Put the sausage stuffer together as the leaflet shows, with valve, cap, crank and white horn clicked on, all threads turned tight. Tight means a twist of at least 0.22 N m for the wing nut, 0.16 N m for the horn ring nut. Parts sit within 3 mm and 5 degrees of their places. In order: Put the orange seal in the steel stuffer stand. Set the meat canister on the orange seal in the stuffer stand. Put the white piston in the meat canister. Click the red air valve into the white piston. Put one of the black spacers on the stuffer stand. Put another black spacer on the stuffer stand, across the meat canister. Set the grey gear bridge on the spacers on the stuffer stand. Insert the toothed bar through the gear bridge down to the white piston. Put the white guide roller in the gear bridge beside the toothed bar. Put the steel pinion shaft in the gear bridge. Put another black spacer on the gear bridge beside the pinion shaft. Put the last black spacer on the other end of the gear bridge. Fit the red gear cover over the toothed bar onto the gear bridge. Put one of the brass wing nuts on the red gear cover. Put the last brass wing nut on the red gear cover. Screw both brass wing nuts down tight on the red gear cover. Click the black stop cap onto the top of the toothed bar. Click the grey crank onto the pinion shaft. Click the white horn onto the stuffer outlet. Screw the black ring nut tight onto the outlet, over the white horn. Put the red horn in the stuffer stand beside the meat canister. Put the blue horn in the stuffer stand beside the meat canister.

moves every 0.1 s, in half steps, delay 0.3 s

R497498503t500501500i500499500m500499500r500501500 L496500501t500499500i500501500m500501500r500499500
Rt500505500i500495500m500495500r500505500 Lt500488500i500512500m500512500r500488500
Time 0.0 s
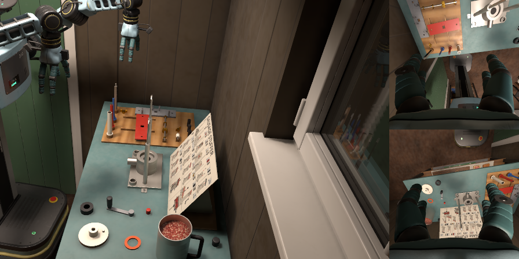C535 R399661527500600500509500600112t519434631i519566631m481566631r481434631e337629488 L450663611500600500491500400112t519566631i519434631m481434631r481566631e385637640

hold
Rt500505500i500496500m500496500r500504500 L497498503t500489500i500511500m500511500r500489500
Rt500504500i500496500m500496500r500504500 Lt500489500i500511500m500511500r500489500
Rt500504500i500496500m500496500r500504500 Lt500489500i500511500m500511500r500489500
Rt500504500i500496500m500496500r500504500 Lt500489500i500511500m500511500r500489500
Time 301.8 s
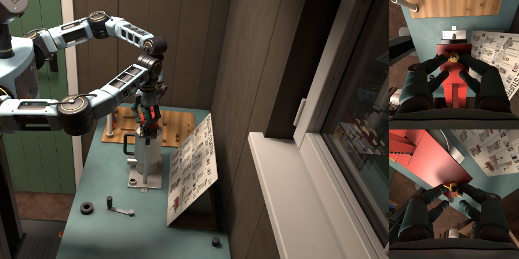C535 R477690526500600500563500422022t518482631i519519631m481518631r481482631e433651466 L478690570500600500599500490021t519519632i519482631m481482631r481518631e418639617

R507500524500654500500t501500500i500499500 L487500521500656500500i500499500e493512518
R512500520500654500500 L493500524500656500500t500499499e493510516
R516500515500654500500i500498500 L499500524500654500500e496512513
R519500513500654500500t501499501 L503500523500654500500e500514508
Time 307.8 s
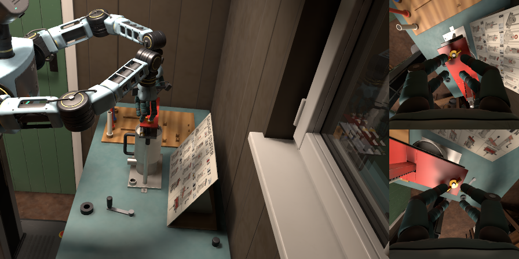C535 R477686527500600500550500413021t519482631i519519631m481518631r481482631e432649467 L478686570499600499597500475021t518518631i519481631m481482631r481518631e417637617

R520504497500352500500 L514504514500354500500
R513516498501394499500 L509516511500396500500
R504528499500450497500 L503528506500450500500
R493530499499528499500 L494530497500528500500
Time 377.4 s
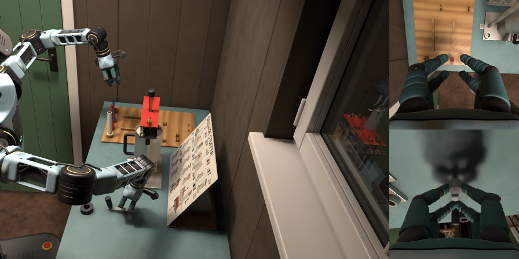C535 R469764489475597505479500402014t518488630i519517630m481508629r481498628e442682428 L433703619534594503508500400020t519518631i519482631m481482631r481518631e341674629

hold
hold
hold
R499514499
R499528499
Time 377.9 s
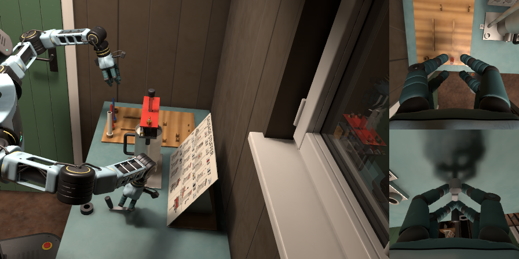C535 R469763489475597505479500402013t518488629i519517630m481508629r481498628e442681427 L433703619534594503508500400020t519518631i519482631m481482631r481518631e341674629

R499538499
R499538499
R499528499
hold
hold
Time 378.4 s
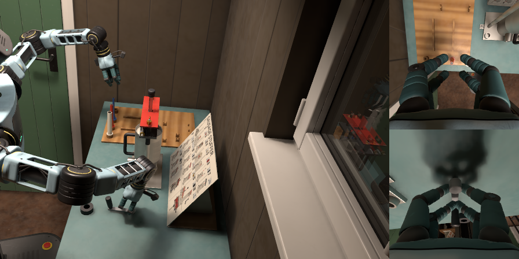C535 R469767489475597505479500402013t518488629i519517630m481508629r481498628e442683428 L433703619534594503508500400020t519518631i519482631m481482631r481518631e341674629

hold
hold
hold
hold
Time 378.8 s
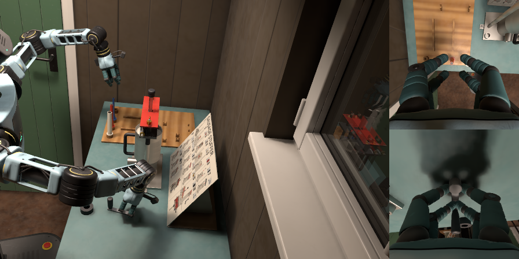C535 R469770489475597505479500402013t518488629i519517630m481508629r481498628e442684429 L433703619534594503508500400020t519518631i519482631m481482631r481518631e341674629

R497500500
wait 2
Rt500510496i500483493m500485493r500514492
Rt501500500i500501500m500501500r500501500
Rt500498500i500502500m500502500r500498500
Rt500496500i500504500m500504500r500496500
Rt500490500i500510500m500511500r500484501
Rt500488501i500512501m500512501r500481502
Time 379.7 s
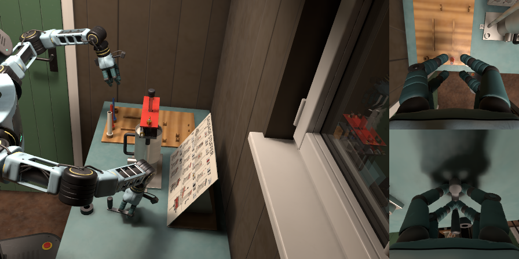C535 R469770489475597505479500402016t519486630i519518630m481510630r481497629e442684429 L433703619534594503508500400020t519518631i519482631m481482631r481518631e341674629

Rt500487501i500513501m500511501r500483502
Rt500490501i500510501
Rt500493500i500508500r500495500
Rt500499500i500499500r500497500
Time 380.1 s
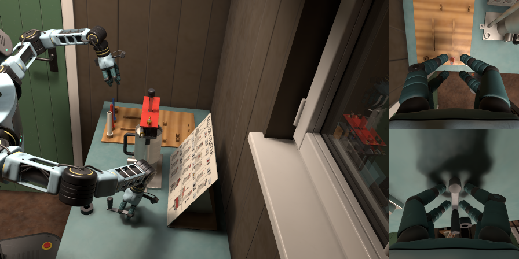C535 R469770489475597505479500402034t518477630i519527630m481520630r481483630e442684429 L433703619534594503508500400020t519518631i519482631m481482631r481518631e341674629

Rt500503500i500496500
hold
Rt500504500i500495500
Ri500495500
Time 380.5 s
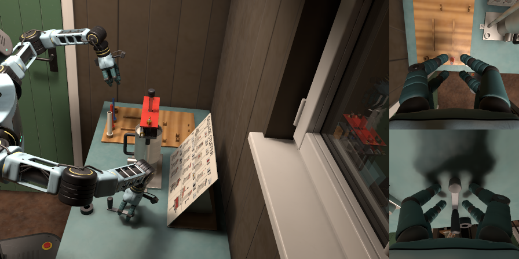C535 R469770489475597505479500402048t518470631i519533631m481524631r481476631e442684429 L433703619534594503508500400020t519518631i519482631m481482631r481518631e341674629

Ri500495500
Ri500495500
Rt500508498i500487497m500488497r500513497
Rt500516495i500475492m500476491r500525491
Rt500520493i500471488m500472488r500529487
Rt500494502i500507502m500510503r500490502
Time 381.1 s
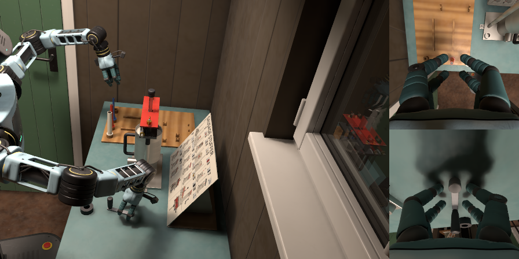C535 R469770489475597505479500402039t518474631i519528631m481524631r481475631e442684429 L433703619534594503508500400020t519518631i519482631m481482631r481518631e341674629

Rt500490504i500513504r500481506
Rt500488504i500514504
Ri500507502
Rt500493502i500502501
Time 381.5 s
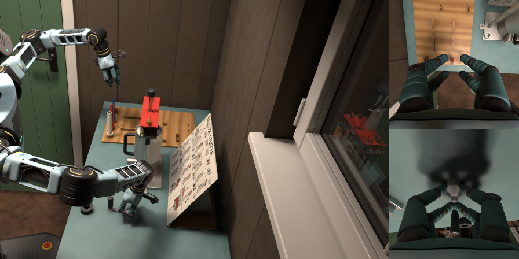C535 R469770489475597505479500402016t518483628i519515628m481507625r481493625e442685429 L433703619534594503508500400020t519518631i519482631m481482631r481518631e341674629

Rt500495501i500499500
hold
hold
R504502499499496501500t501497500
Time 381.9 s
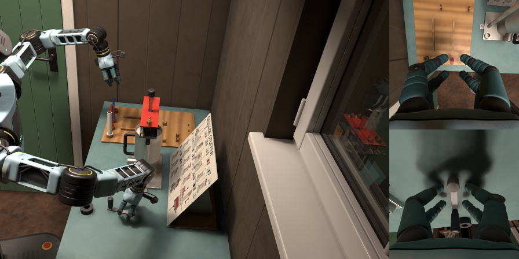C535 R469770489475597505479500402037t518474632i519526632m481524631r481475631e442684429 L433703619534594503508500400020t519518631i519482631m481482631r481518631e341674629

R508504500499492501500
Rt501498500
R504504499t500499500
Rt500499500
hold
Rt501500500
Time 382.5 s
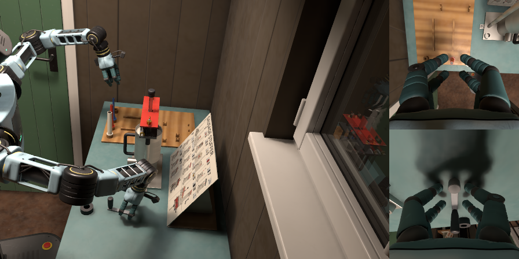C535 R469770489474597504482500402037t519473631i519526631m481524631r481475631e443685430 L432703619534594503508500400020t519518631i519482631m481482631r481518631e341674629

R500502497i500499500
Rt500504499i500493498m500493498r500506499
R501502496t500513496i500479493m500480493r500520493
R503502494t500522492i500468486m500468486r500531486
Rt500522491i500469484m500469484r500531484
Rt500497502i500510503m500514505r500487505
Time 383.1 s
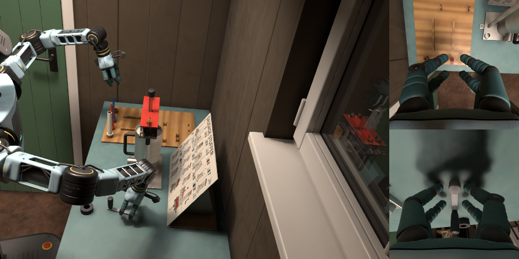C535 R470770489474597504483500402032t519474631i519522631m481522630r481478631e443685430 L433703619534594503508500400020t519518631i519482631m481482631r481518631e341674629

Rt500495503i500512504
Rt500495504i500513504
Rt500495503i500507502
Rt500503502i500497501m500497501r500503501
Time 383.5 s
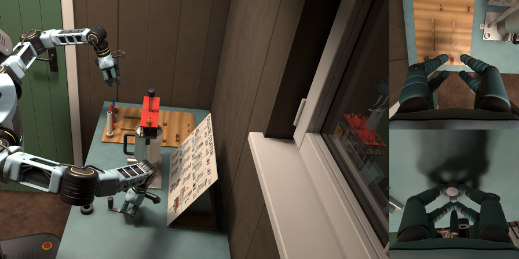C535 R470770488474597504483499402019t519481629i519516629m481509627r481491627e443685430 L433703619534594503508500400020t519518631i519482631m481482631r481518631e341674629

Rt500506500i500494500m500496501r500504501
Rt500507499i500493499m500495500r500505500
Rt500508499i500493499m500495500r500505500
Rt500505500i500493500m500494500r500506500
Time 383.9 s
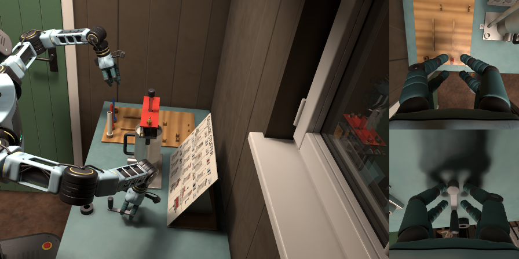C535 R470770489475597504482500402027t519480632i519523632m481519631r481481631e443685430 L433703619534594503508500400020t519518631i519482631m481482631r481518631e341673629

Rt500501500i500499500
Rt500501499i500499499m500495500r500505500
Rm500494500r500506500
Rm500494500
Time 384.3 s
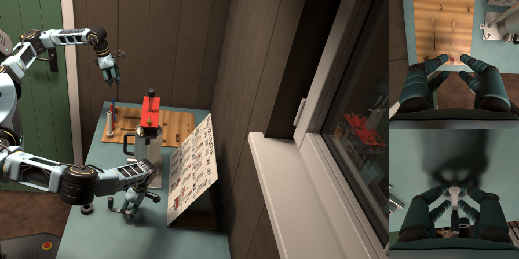C535 R471770489475597504483500402019t519484632i519518632m481513631r481487631e443685430 L433703619534594503508500400020t519518631i519482631m481482631r481518631e341674629

Rm500494500r500506500
Rt500506498i500491497m500493497r500507497
Rt500515494i500478491m500482489r500519489
Rt500522489i500467482m500472479r500529479
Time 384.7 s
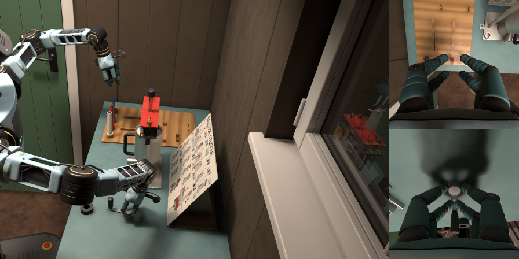C535 R470770489475597504483500402020t519483631i519519631m481507631r481493631e443685430 L433703619534594503508500400020t519518631i519482631m481482631r481518631e341674629

R497502497t500523488i500466481m500470478r500530478
R497500500500498497500t500522489
R494492511498484487500
R493482524498466476500
R489476537500446472500t500516493i500474487m500478486r500522486e506472523
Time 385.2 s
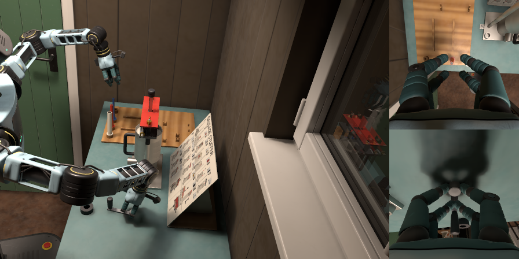C535 R470770488474597504482499402014t519486630i519516630m481505630r481495630e443685430 L433703619534594503508500400020t519518631i519482631m481482631r481518631e341674629

R486474545501434470500t500509497i500483493m500486492r500513492e504468524
R481478548504426470500i500484494m500487493r500513493
R478480545505424472500t500512496i500480492m500484491r500516491
R472478543510422473500t500515494i500477490m500480489r500520489
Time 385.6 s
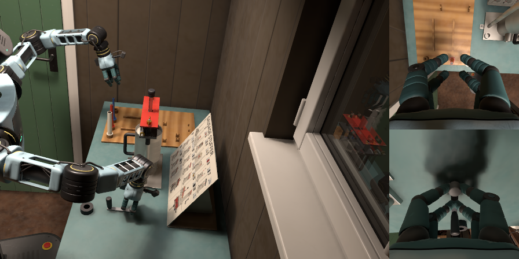C535 R470768492484599500498500400014t519486630i519516631m481505630r481495630e443682431 L433703619534594503508500400020t519518631i519482631m481482631r481518631e341673629

R468478536514424474500t500517493i500474487m500477486r500523486
R462478530518424476500t500519491i500471484m500475483r500525483
R458480523521424476500t500520490i500468482m500472481r500528481
R456480516525426477500t500521489i500466480m500471479r500529479
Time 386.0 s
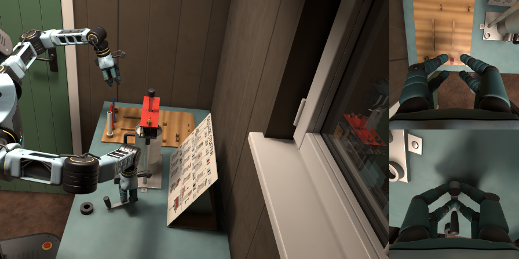C535 R467765499501600499540499408015t519486630i519516631m481505630r481495630e443678434 L433703619534594503508500400020t519518631i519482631m481482631r481518631e341674629

R455482509529426478500i500467481e475500439
R456482502532428481500
R457482492537428483500
R460480483542432485500
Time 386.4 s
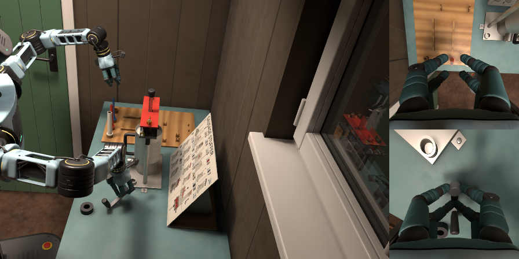C535 R461761504513598514575499434014t519487630i519516631m481505630r481495630e441676428 L433703619534594503508500400020t519518631i519482631m481482631r481518631e341674629

R464480473548436488500e427548392
R471482464556444491500
R481482454565456494500
R495476451566474495500
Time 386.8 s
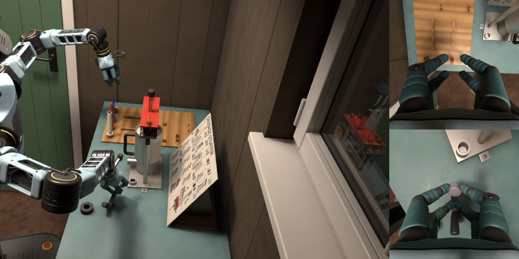C535 R454758505512591539596500471013t519487630i519516631m481505630r481495630e435678414 L433703619534594503508500400020t519518631i519482631m481482631r481518631e341673629

R508468449564490495500
R525442457554500497500
R538418464545502500500
R544398473537502500500
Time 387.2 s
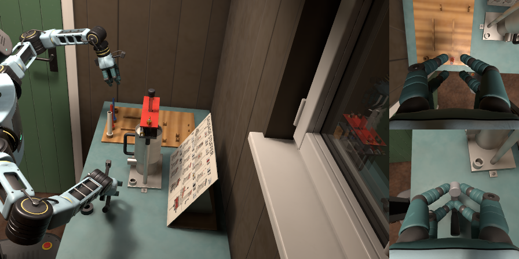C535 R449754499500573569600501499013t519487630i519516631m481505630r481495630e419687396 L433703618534594503508500400020t519518631i519482631m481482631r481518631e341673629

R546388478533500501500t500512494i500479487m500470479r500530479
R546384481527500501500t500495504i500504504m500499501r500501501
R545384483524500501500
R541394487521500501500t500497504i500503504r500501501
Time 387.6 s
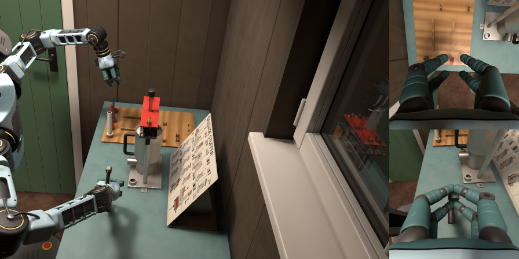C535 R454742493501551586600499499000t519495626i519505626m481505630r481495630e409689390 L433703618534594503508500400020t519518631i519482631m481482631r481518631e341673629

R535410490518500501500t500501502i500499502
R523440494t500503501i500497501
Rt500505500i500496500
Rt499508496i500488494m500486493r500515493
